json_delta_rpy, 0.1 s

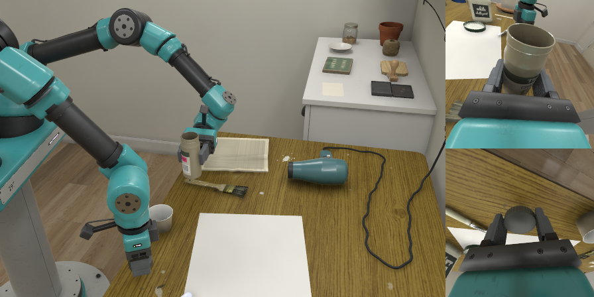R 608 -439 57, -1 0 -100, -37 93 0, 53. L 680 -111 132, -17 -98 -13, -99 17 0, 51. Camera 879 -1127 758, -9 86 -51, 100 9 -3

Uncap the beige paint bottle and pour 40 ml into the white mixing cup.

{"right": {"position": {"x": -0.2, "y": -0.3, "z": -8.2}, "grip": 0.48}, "left": {"position": {"x": 0.0, "y": 0.1, "z": 0.0}, "grip": 0.47}}
